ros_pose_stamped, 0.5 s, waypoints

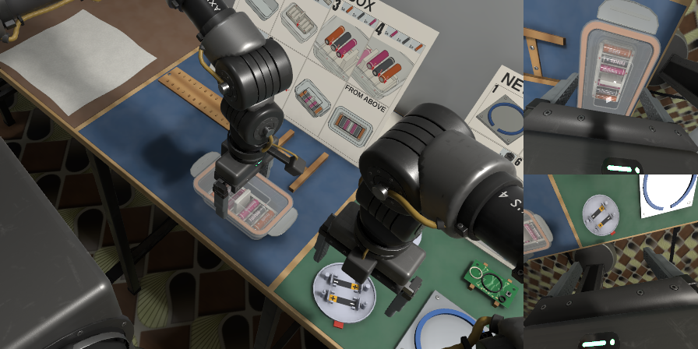R 428 -234 182, 0 0 -100, 15 -99 0, 110. L 460 34 60, 0 0 -100, -99 -15 0, 107. Camera 90 -334 825, 44 39 -81, 74 -66 9
right_pose: {position: {x: 0.4279, y: -0.2340, z: 0.1815}, orientation: {x: 0.997, y: 0.074, z: 0.000, w: 0.002}}
right_gripper: {position: 0.1100}
left_pose: {position: {x: 0.4602, y: 0.0336, z: 0.0600}, orientation: {x: -0.759, y: 0.651, z: 0.002, w: 0.001}}
left_gripper: {position: 0.1071}

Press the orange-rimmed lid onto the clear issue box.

right_pose: {position: {x: 0.4287, y: -0.2341, z: 0.1813}, orientation: {x: 0.997, y: 0.074, z: -0.001, w: 0.001}}
left_pose: {position: {x: 0.4604, y: 0.0334, z: 0.0599}, orientation: {x: -0.762, y: 0.647, z: 0.002, w: 0.001}}
left_gripper: {position: 0.1100}
